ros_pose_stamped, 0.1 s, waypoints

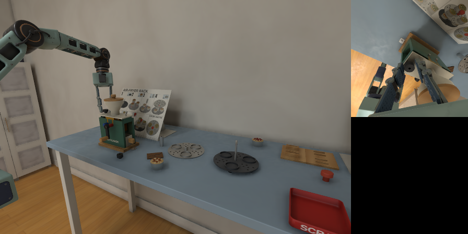R 584 71 190, -19 -17 -97, 69 -73 -1, 34. Base. Camera -81 -690 373, 86 45 -25, 46 -89 -2
pose: {position: {x: 0.5842, y: 0.0712, z: 0.1905}, orientation: {x: 0.921, y: 0.367, z: -0.122, w: 0.044}}
gripper: {position: 0.0342}
base: {forward: 0.0000, left: 0.0000, turn_left: 0.000}

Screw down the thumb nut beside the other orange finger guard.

pose: {position: {x: 0.5810, y: 0.0729, z: 0.1915}, orientation: {x: 0.803, y: 0.583, z: -0.104, w: 0.073}}
gripper: {position: 0.0351}
base: {forward: 0.0004, left: -0.0004, turn_left: 0.000}
